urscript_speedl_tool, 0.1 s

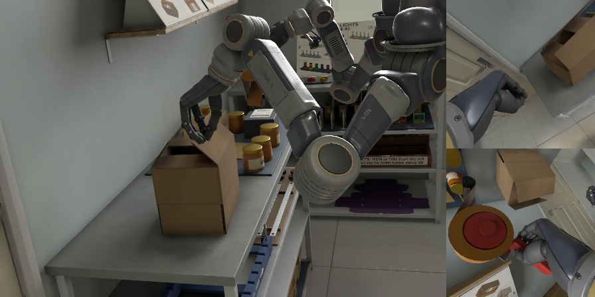R 30 249 1557, -86 0 52, -40 62 -67, 16, tips 15 32 124, 23 64 126, 5 62 125, -12 60 122, -27 59 109. L -72 342 1069, 0 100 0, 93 0 -37, 0, tips 12 -45 122, 22 -50 126, 4 -52 125, -12 -51 122, -27 -53 109. Base. Camera 668, -4 33 94, 99 11 0

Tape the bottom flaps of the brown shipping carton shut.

speedl(in_tool([0.000, 0.000, 0.000, 0.00, 0.00, 0.00]), a=5) # right
rq_move(253) # right
set_thumb([0.000, 0.000, 0.000]) # right
set_index([0.000, 0.000, 0.000]) # right
set_middle([0.000, 0.000, 0.000]) # right
set_ring([0.000, 0.000, 0.000]) # right
set_little([0.000, 0.000, 0.000]) # right
speedl(in_tool([0.000, 0.000, 0.000, 0.00, 0.00, 0.00]), a=5) # left
rq_move(255) # left
set_thumb([0.000, 0.000, 0.000]) # left
set_index([0.000, 0.000, 0.000]) # left
set_middle([0.000, 0.000, 0.000]) # left
set_ring([0.000, 0.000, 0.000]) # left
set_little([0.000, 0.000, 0.000]) # left
set_base([-0.002, 0.204, -0.03])
